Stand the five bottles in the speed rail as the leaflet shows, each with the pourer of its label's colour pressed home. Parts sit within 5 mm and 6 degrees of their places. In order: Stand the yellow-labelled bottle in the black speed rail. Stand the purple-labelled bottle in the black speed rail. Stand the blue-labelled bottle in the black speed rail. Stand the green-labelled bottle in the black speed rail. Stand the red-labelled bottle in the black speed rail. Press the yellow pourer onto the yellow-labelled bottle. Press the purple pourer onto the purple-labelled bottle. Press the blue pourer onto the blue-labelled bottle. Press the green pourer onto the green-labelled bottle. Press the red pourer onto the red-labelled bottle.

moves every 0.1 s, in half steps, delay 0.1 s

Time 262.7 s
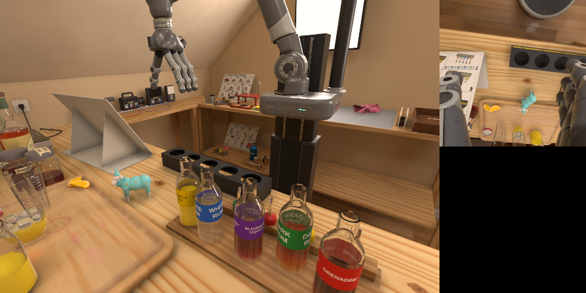C522 R452523447500600500582500442152t500408676i530590678m500590678r470590678e534424493

hold
B502500505
B509500518
B517500534
R500502492 B523501549
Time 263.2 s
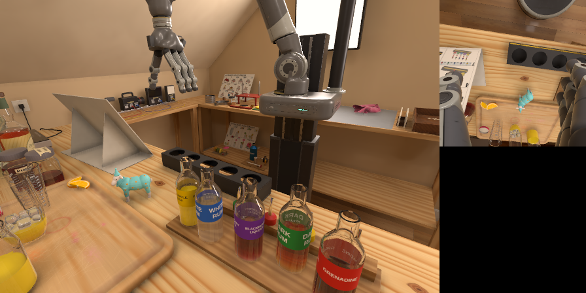C522 R452522441500600500584500445152t500408676i530590678m500590678r470590678e533424491

B528502560
B531502564
R500500498 B530502562
B528502559
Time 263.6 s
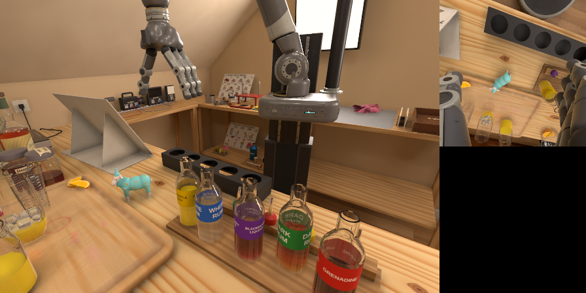C522 R458523406500600500592500462152t500408676i530590678m500590678r470590678e529424472

B524501549
B518501535
R499498504 B509500520
R499498506
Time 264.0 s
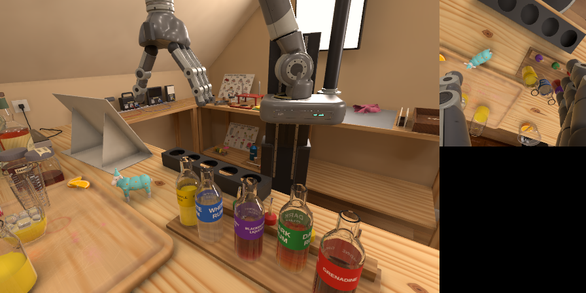C522 R467523382500600500597500475152t500408676i530590678m500590678r470590678e527424456

R498498508
hold
hold
hold
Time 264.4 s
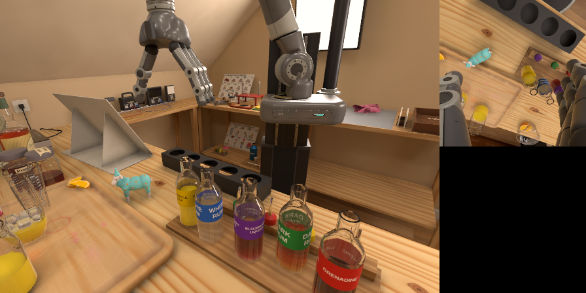C522 R467523383500600500597500475152t500408676i530590678m500590678r470590678e527424455

hold
hold
hold
R505508489500512500500t500504500i500496500m500496500r500496500
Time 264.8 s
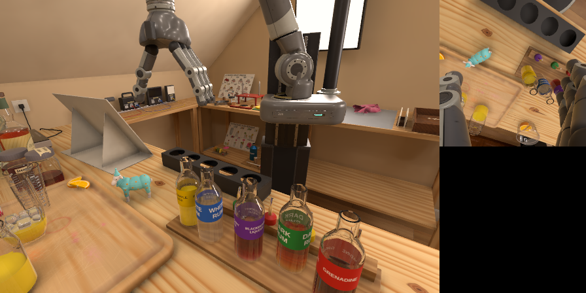C522 R467523383500600500597500475152t500408676i530590678m500590678r470590678e527424455

R509516479500526500500t500512500i500488500m500488500r500488500
R507516479500532500500
R506514481500534500500t500510499i500490499m500490499r500490499
R506512485500534500500t500508499i500490499m500490499r500490499
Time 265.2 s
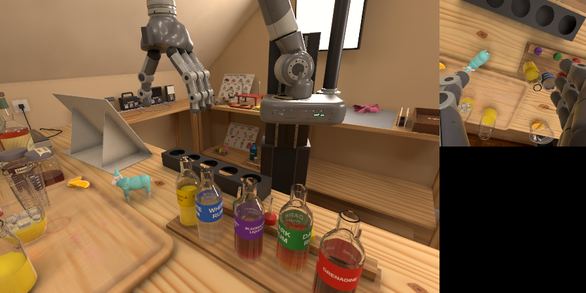C522 R469526378500600500588500453134t500420676i530577678m500577678r470577678e526425452

R506510485500534500500t500507500i500489500m500489500r500489500
R506510485500534500500t500506500i500488500m500488500r500488500
R505510487500534500500t500507500i500487500m500487500r500487500
R505510487500534500500t500507499i500488500m500488500r500488500
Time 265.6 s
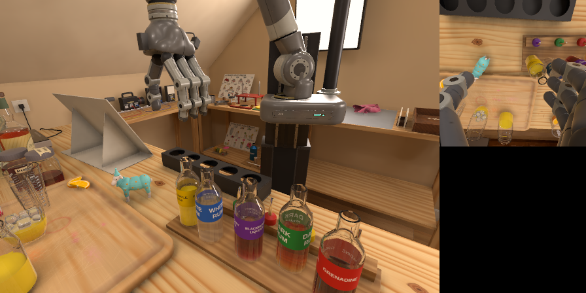C522 R470529375500600501573500431112t500428676i530563678m500563678r470563678e525425449

R505510487500536502500t500508499i500489500m500489500r500489500
R505510487498536502500t500509499i500495500m500495500r500495500
R505508489498534500500t500510500i500496500m500496500r500496500
R505508489500534500500t500511500
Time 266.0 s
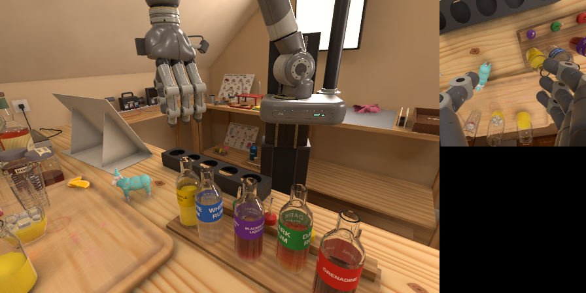C522 R471531373500600500553500415095t500436676i530554678m500554678r470554678e525426448

R503508488500534500500t500501500i500498500m500498500r500498500
R505508487500534500500t500507500i500494500m500494500r500494500
R505508489500534500500t500504500i500499500m500499500r500499500
R505510489500534500500t500505500e493504494
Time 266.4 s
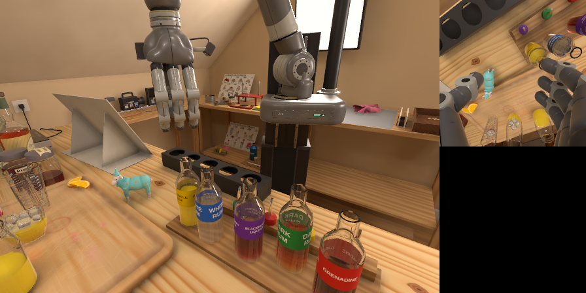C522 R472533369500600500526500403082t500444676i530549678m500549678r470549678e524426444

R505510489500534500500
R505508489500534500500
R507508487500536500500
R505510487500536500500
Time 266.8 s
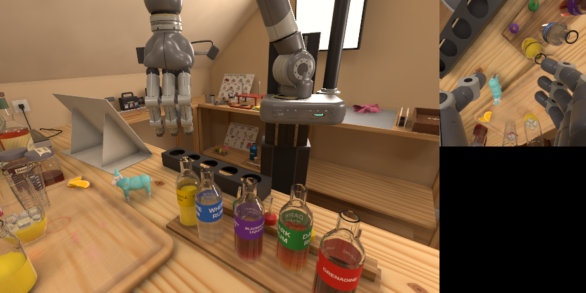C522 R472534367500600501502501400082t500446676i530551678m500551678r470551678e523427443

R505510487498534500500
R505510489500534500500
R505508489500534502500
R505508487500534502500
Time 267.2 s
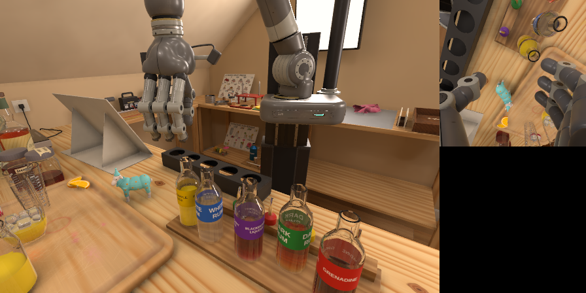C522 R474537364500600501474501403082t500446676i530551678m500551678r470551678e523428440

R505508487500534500500
R505510487500534500500
R506512485498534500500
R506512483498536500500
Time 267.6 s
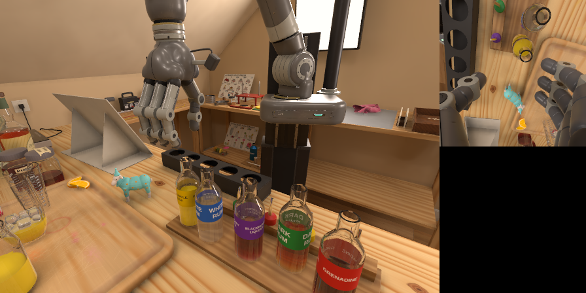C522 R475539361500600500446500416082t500446676i530551678m500551678r470551678e523429436

R506512485500536500500
R506512483500534500500
R507514479500532500500
R509518477500520500500e489510485
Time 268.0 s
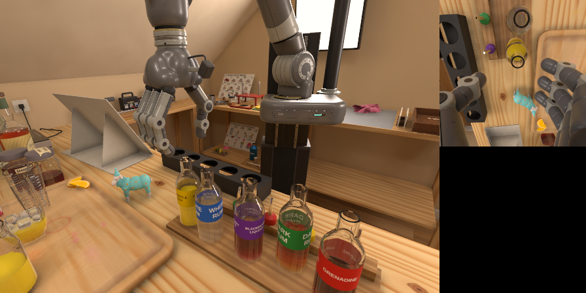C522 R476542357500600500427500431082t500446676i530551678m500551678r470551678e523430434

R510518476e487512487
R504512484500502502500
hold
hold
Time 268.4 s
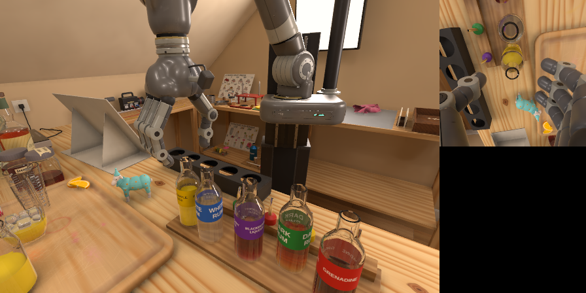C522 R477545353500600500423500436082t500446676i530551678m500551678r470551678e521432430

hold
R502518500500488500500
R502536498500476500500
R502550498500476500500
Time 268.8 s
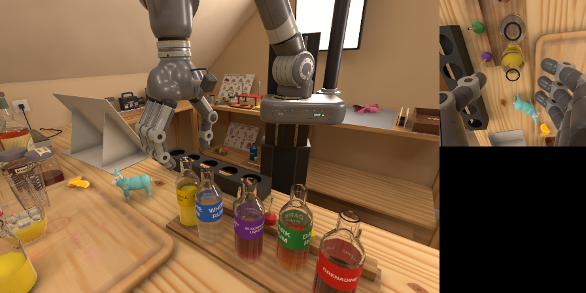C522 R478548353500600500427500431082t500446676i530551678m500551678r470551678e520432430

R502558498500482500500
R500568500500490500500
R500574500
R500562500
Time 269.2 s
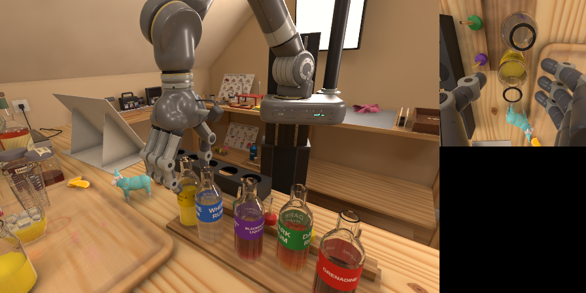C522 R478562353500600501436501423082t500446676i530551678m500551678r470551678e515437427

R500542500498500500500
R502518500
R502504502
hold
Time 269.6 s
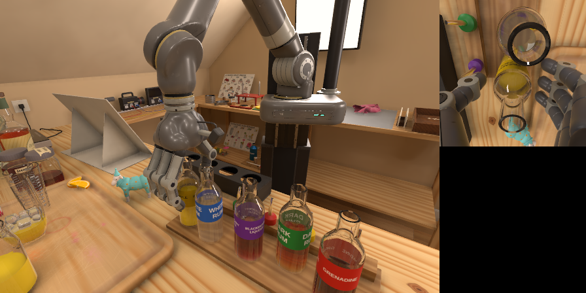C522 R478570353500600500436500423082t500446676i530551678m500551678r470551678e511440424

hold
Rt500511500i500490500m500490500r500490500
Rt500513502i500493502m500493502r500493502
Rt500516500i500488499m500488499r500488499
Rt500516499i500488498m500488498r500488498
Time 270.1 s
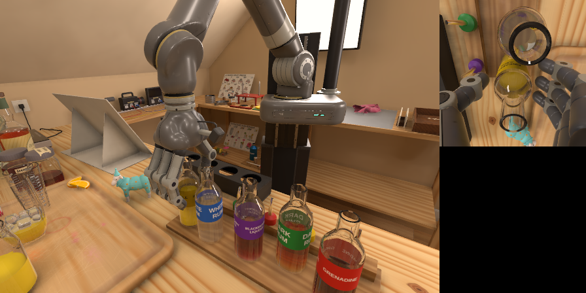C522 R478569353500600500436500423066t500455677i530544679m500544679r470544679e512440424

Rt500516499i500488498m500488498r500488498
Rt500515499i500490499m500490499r500490499
Rt500514498i500491499m500489498r500491499
Rt500512498i500491499m500487497r500491499
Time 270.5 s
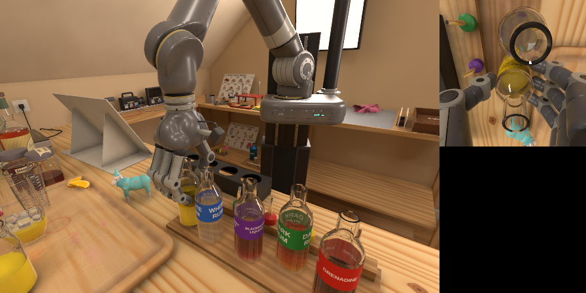C522 R478569353500600500436500423050t500466677i530531677m500539678r470531677e512440424

Ri500491499r500491499
Ri500492499r500492499
Ri500492499r500491499
Ri500491499
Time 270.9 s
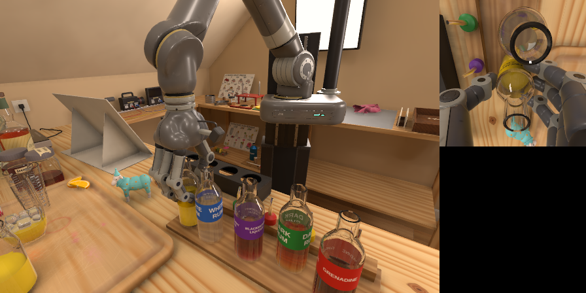C522 R478569353500600500436500423049t500466677i530523676m500538678r470524676e512440424

R498498500
R498478500
R500452500e514482520
R505424503e524470528
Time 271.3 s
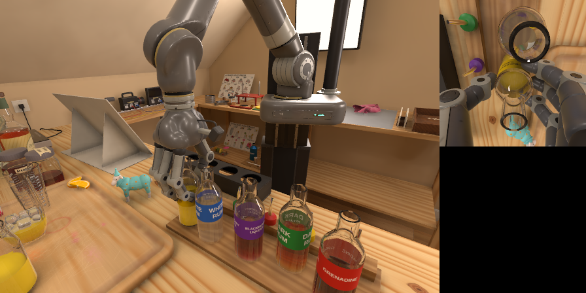C522 R478566353500600500436500423049t500465678i530521677m500537678r470522677e513438426

R514406509e538462531
R530410521
R546426533
R563452545
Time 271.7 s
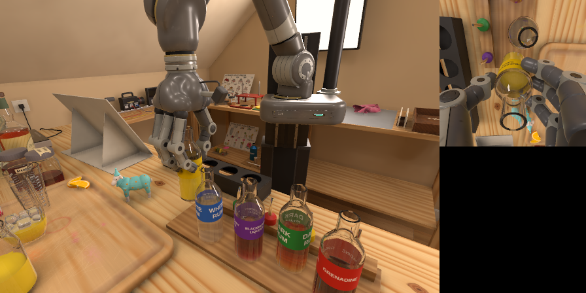C522 R481550355500600500436500423049t500464678i530521677m500537678r470522677e521431432

R573478556
R579494559502498500500
R579502559
R579508559
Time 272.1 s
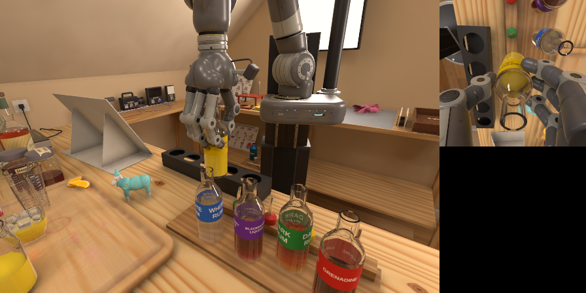C522 R499544368499600500436499423049t500464678i530521677m500537678r470522677e541421443

R577514557
R568526551500498498500
R556536542
R533540524
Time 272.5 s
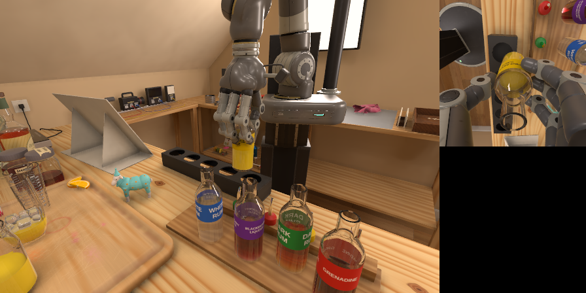C522 R514548379499600499437499423049t500464678i530521677m500537678r470522677e552418448

R510536509
R500520500
R500504500
hold
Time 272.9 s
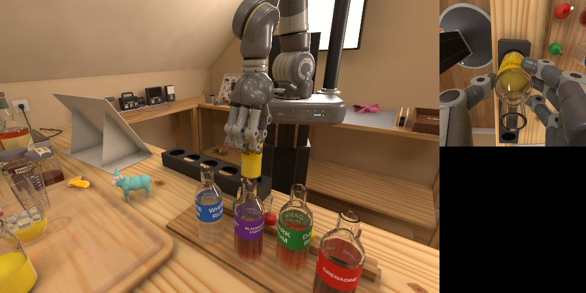C522 R518555382500600500437500422049t500464678i530520677m500537678r470522677e551418447

hold
R500508500
R500520500
R502528500
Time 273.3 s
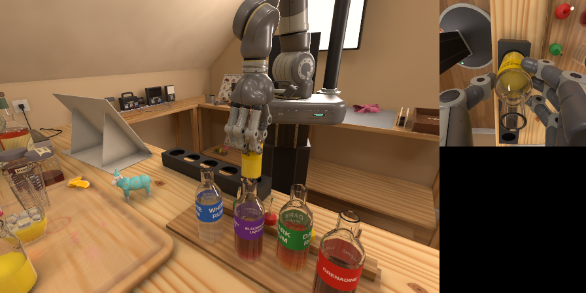C522 R518557382500600500437500422049t500464678i530520677m500537678r470522677e549419446

R502534500
R502542502
R500546500e454516477
R500536500
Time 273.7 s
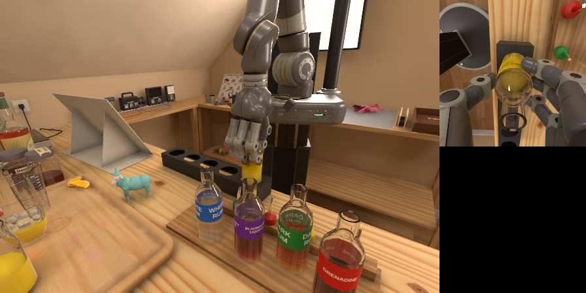C522 R518564383500600500437500422049t500464678i530520677m500537678r470522677e543420442

R500522500
R502510500
hold
hold
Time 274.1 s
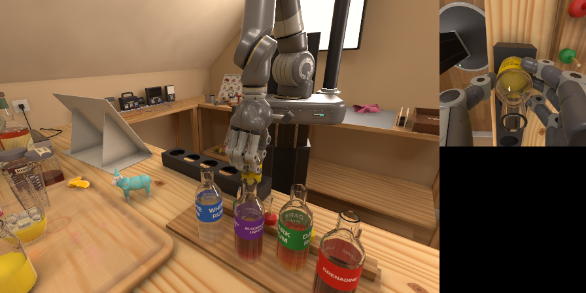C522 R518570382500600500437500422049t500464678i530520677m500537677r470522677e537422439

Rt500510498i500495499m500491498r500496499
Rt500503500i500498500m500497500r500499500
R500500502t500499500i500501500m500501500r500501500
Rt500498500i500502500m500502500r500502500
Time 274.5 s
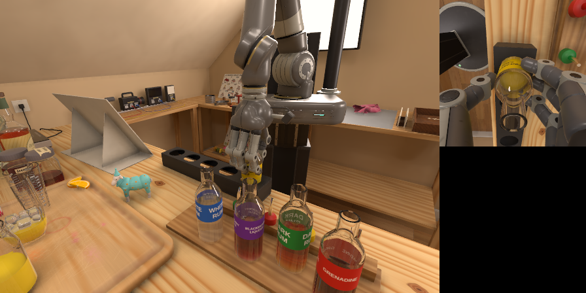C522 R518570382500600500437500422050t500464678i530521677m500537678r470522677e537422439

R502498500t500497500i500503500m500503500r500503500
R502492500t500496500i500504500m500504500r500504500
R502470500t500491499i500514501m500512500r500514501
R500444498t500484498i500524501m500519500r500527500
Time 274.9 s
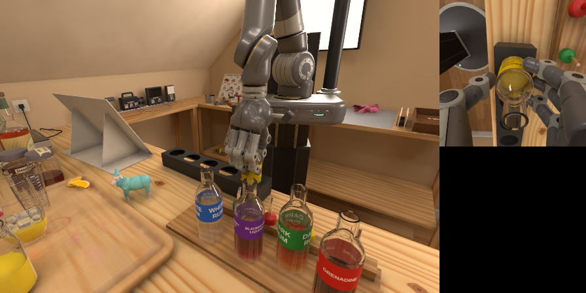C522 R518569383500600500437500422058t500460678i530525677m500542678r470526677e540421441

R498418491i500523500m500515500r500525500
R497404479t500491499i500517500m500506500r500515500
R494408455i500508500m500498500
R488422434502498498500t500499500m500495500
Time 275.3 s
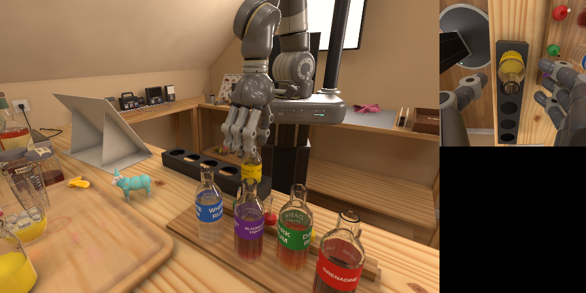C522 R518550379499600499437499422087t500447676i530549678m500557678r470551678e553418447

R485446412502496498500m500495500
R482470399500494498500
R481494393500494498500
R483510394500494500500e417540432
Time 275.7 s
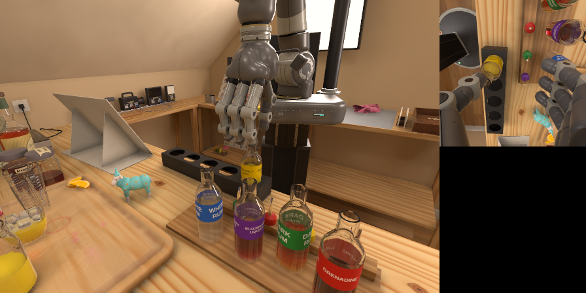C522 R515540362500600500439500421083t500446676i530551678m500552678r470552678e544420442

R485518396
R485520402498496502500
R487518421
R492514445
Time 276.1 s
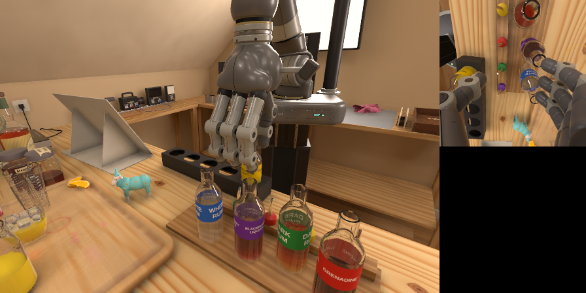C522 R511543339500600501442501418082t500446676i530551678m500552678r470552678e528430426

R496508472
hold
hold
hold
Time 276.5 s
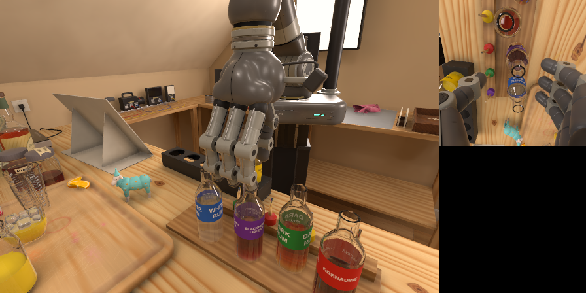C522 R510545332500600500442500418082t500446676i530551678m500552678r470552678e526434420

R500518492t500504500i500496500m500496500r500496500
R499538485t500505500i500495500m500495500r500495500
R497558485m500495500r500495500
R498570489t500502500i500499500m500499500r500499500
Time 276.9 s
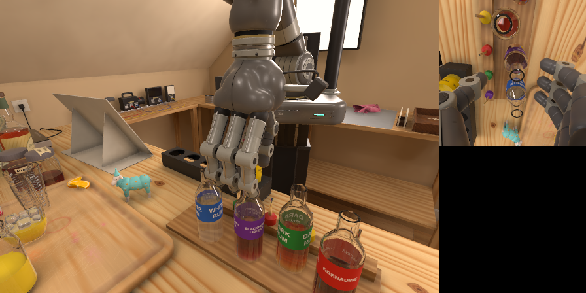C522 R510549330500600500442500418077t500448676i530548678m500549678r470549678e524436417

R499572494t500507499i500496500m500496500r500496500
R500568500t500502500i500499500m500499500r500499500e476528478
R500552502t500507499i500496500m500496500r500496500
R500534502t500499500i500501500m500499500r500500501
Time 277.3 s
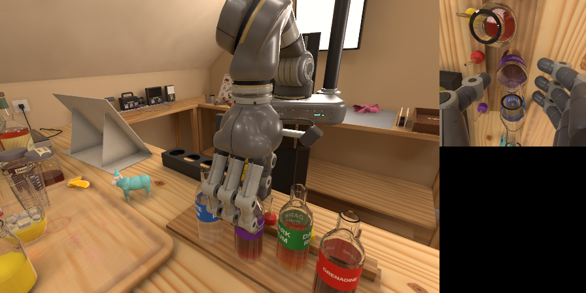C522 R510566329500600500443500418069t500453676i530545678m500546678r470546678e519443410

R500516500i500501500m500500499r500500501
R500504500500500500500m500501500r500501500
R500500500
hold
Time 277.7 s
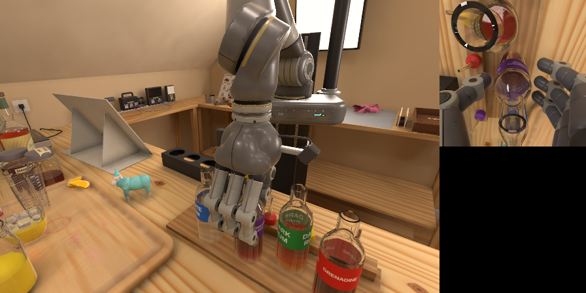C522 R510569329500600500442500418069t500453676i530546678m500545678r470545678e518444409

Rt500512500i500490500m500491500r500490500
Rt500510502i500495502m500495502r500495502
Rt500515499i500488498m500488498r500488498
Rt500515499i500488498m500488498r500488498
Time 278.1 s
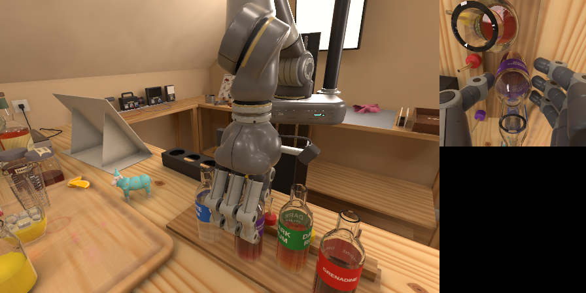C522 R510570329500600500442500418054t500462677i530539679m500539679r470538679e518444410

Rt500517498i500488498m500488498r500488498
Rt500516498i500490499m500488498r500490499
Ri500490498m500487497r500491498
Ri500491498m500485496r500491498
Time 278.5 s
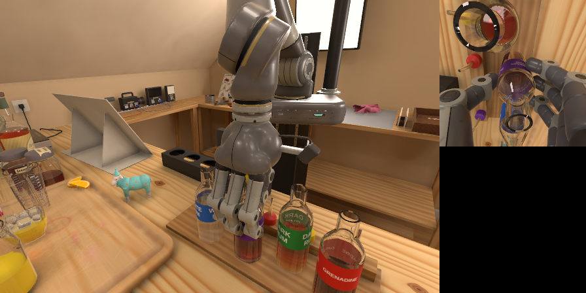C522 R510569329500600500442500418050t500467677i530526677m500540679r470526677e518444410

Ri500490497r500490497
Ri500489497m500485497r500490497
Rr500490497
hold
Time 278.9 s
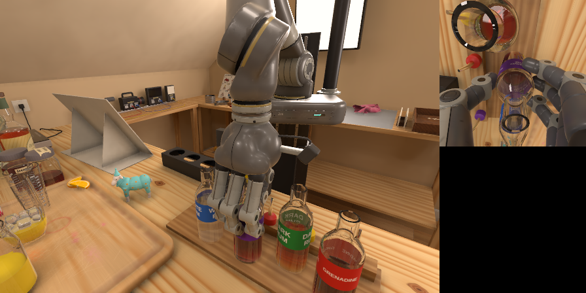C522 R510570329500600500442500418050t500465678i530522676m500539678r470522676e518444409

hold
R500474500
R500444502
R500416508
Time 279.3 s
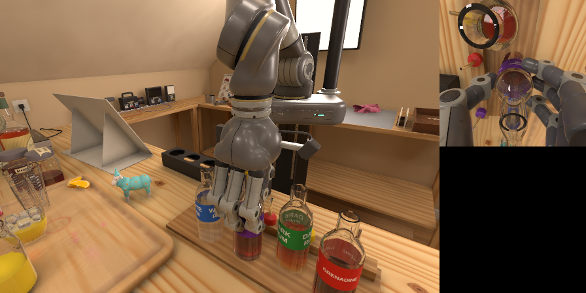C522 R510566329500600500442500418050t500465678i530521676m500538678r470521676e519443410

R497400520
R495400538
R493412556500502500500
R491430574
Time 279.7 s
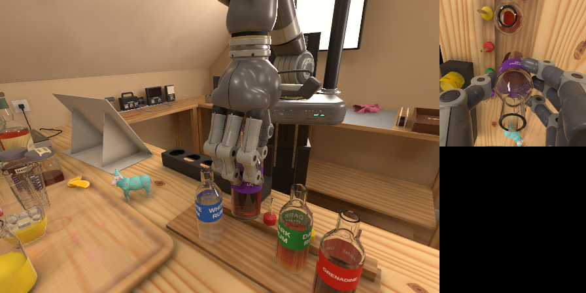C522 R509543337499600499442499419050t500465678i530521676m500538678r470521676e528431424

R490444588502504498500
R490460598502504498500
R488474604502504498500
R488484606502504498500
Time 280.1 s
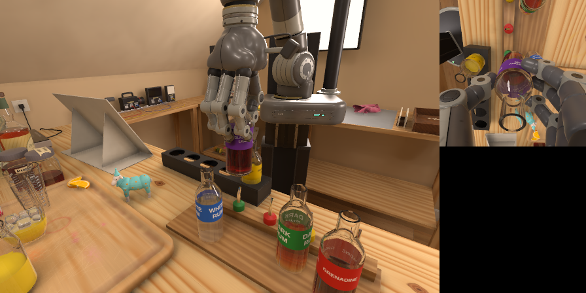C522 R507534355500600499440499420050t500464678i530521676m500538678r470521676e537423437

R488488606502504498500
R488494606502504500500
R488502604502504500500
R488524598502504498500
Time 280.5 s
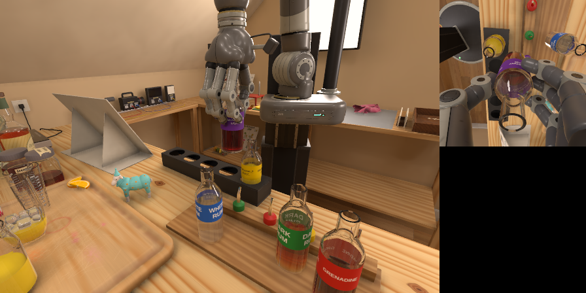C522 R504533378500600499438499422050t500464678i530521676m500538678r470521676e553418449

R489548586
R491572559
R496584536
R498572516
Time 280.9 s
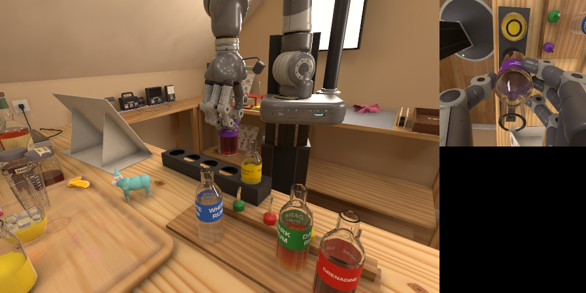C522 R502548395501600500437500423050t500464678i530521676m500538678r470521676e555417451

R501550504
R502524500500500502500
hold
hold
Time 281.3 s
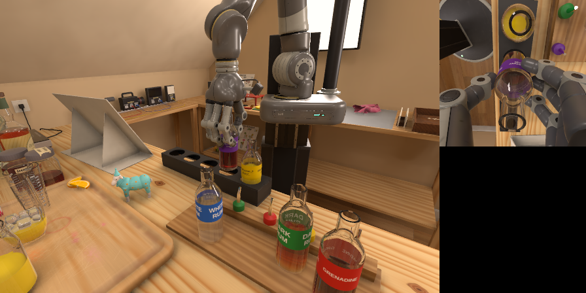C522 R502555396500600500437500423050t500464678i530521676m500538678r470521676e550418450

hold
hold
R500510500
R498520500e472504498
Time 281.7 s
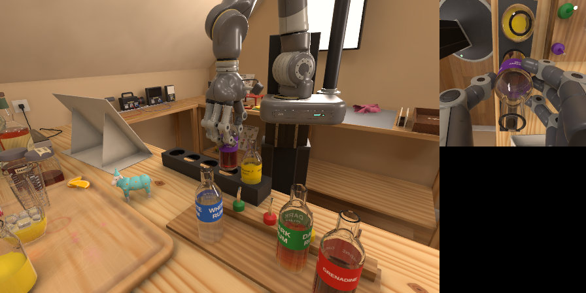C522 R502556396500600500437500423050t500464678i530521676m500538678r470521676e549418449

R498528500e466506496
R498534502e465510492
R502542500e460512487
R502546498e459514482
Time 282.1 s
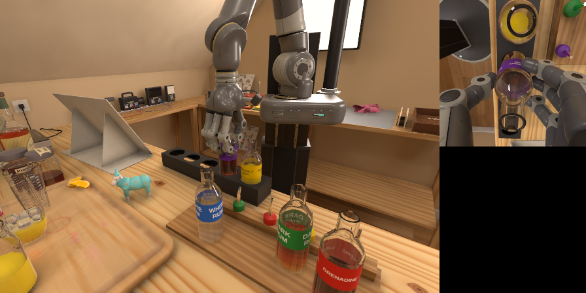C522 R502563396500600500437500423050t500464678i530521676m500538678r470521676e542419448

R500536500
R500522502
R502510500
hold
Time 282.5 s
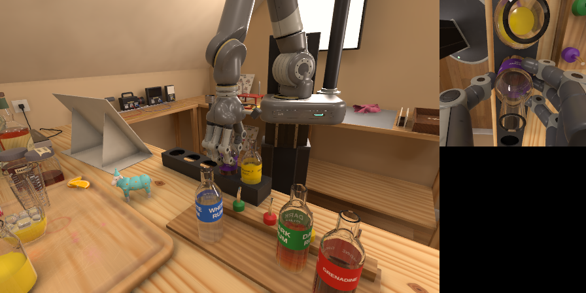C522 R502570396500600500437500423050t500464678i530521676m500538678r470521676e535422445

hold
hold
Rt500508499i500496499m500493499r500496499
R500500500t500499500i500499500m500499500r500499500
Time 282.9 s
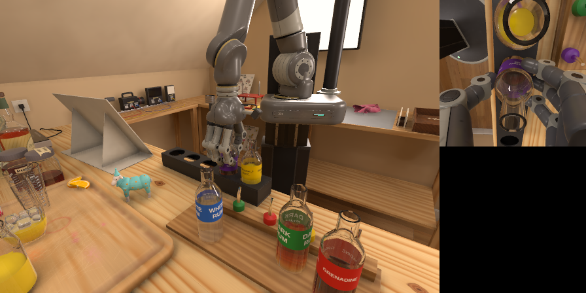C522 R502570396500600500437500423050t500464678i530521676m500538678r470521676e535422445

Rt500498500i500501500m500502500r500502500
R500498502t500498500i500503500m500503500r500503500
Rt500497500i500504500m500504500r500504500
R500492500t500493499i500512501m500508500r500512501
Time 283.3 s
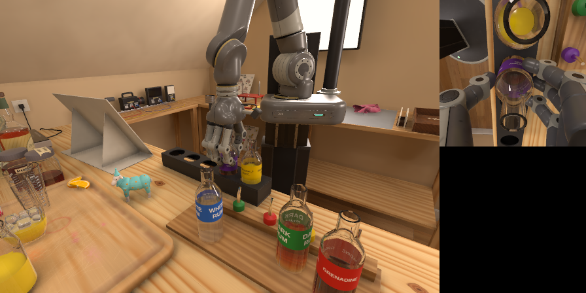C522 R502570396500600500437500423055t500462678i530523676m500541678r470523676e535422445

R500472498t500487498i500522501m500515500r500522501
R500450498t500485498i500524502m500517500r500530501
R499428494t500489499i500520501m500510500r500519501
R496412483t500494499i500510500m500502500r500508501
